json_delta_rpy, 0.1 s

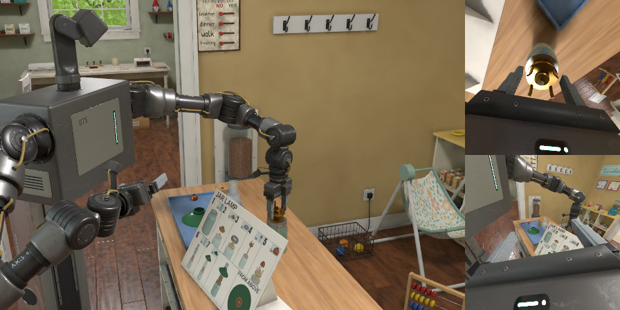R 315 -87 1241, -11 99 -7, 94 13 31, 110. L 533 455 942, 0 0 -100, 36 93 0, 74. Camera 909 -1031 1712, -33 88 -34, 94 34 -1

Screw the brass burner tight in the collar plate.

{"left": {"position": {"x": -0.3, "y": 0.0, "z": 0.6}, "rotation": {"roll": 0.1, "pitch": 0.1, "yaw": 8.4}, "grip": 0.31}}
